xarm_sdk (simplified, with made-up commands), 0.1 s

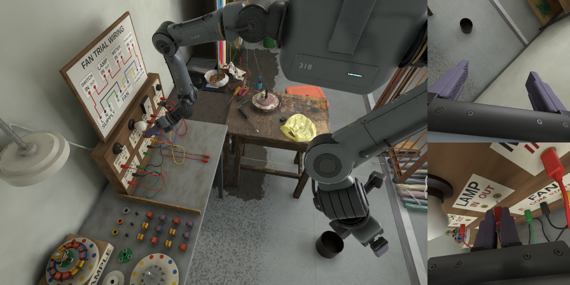R 190 -680 210, 58 -68 -46, -70 -12 -70, 12. L 457 153 466, -22 48 -85, 67 71 22, 94. Camera 771 -65 1040, -59 -28 -76, -39 92 -4
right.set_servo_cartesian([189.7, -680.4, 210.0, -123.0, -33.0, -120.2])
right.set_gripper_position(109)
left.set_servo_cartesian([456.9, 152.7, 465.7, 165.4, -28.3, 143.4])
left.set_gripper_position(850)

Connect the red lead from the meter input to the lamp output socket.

right.set_servo_cartesian([189.6, -683.5, 210.0, -123.0, -32.9, -120.1])
right.set_gripper_position(1)
left.set_servo_cartesian([456.9, 152.6, 465.8, 165.4, -28.3, 143.5])
